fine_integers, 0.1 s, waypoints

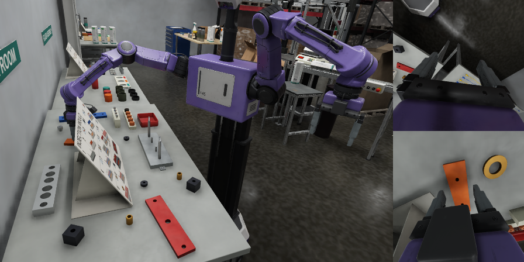R 566 -456 49, 0 0 -100, -71 -71 0, 68. L 301 539 325, 0 0 -100, 0 100 0, 94. Base. Camera 1096 617 635, -73 -53 -44, -61 79 8
56555,-45626,4930,29004,-12064,37,6800,30075,53922,32498,23,31406,3,9400,0,0,0

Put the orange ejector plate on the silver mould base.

56563,-45630,4134,29056,-11891,-48,6800,30159,53908,32506,24,31405,2,9400,30,0,-5
